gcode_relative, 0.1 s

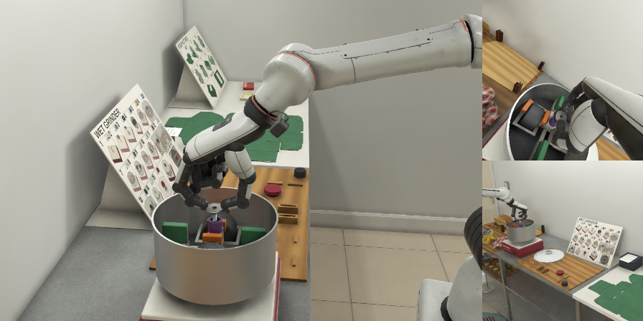R 579 134 1031, 0 0 -100, 98 18 0, 10, tips 25 44 154, 25 87 156, 9 63 92, -14 60 82, -31 59 74. Base. Camera 264 991 1541, 27 -87 -41, -95 -30 1

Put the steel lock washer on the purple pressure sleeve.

G91 G1 X-0.1 Y-0.7 Z-0.9 A2.1 B-0.1 C0.0 S0.0
